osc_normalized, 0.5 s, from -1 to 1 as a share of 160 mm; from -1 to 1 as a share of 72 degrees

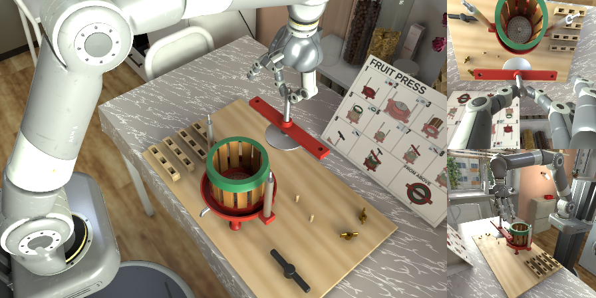R 661 69 330, -1 8 -100, -22 97 8, 9, tips 0 -17 175, 30 103 172, 0 15 178, -30 106 171. Camera 265 -472 899, 24 60 -76, 90 -42 -5

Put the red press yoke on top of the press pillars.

[-0.584, -0.118, 0.456, 0.006, 0.002, -0.006, 1.00, 0.000, 0.000, 0.000, 0.000, -0.035, 0.012, 0.000, 0.000, 0.000, 0.000, -0.015, 0.007]
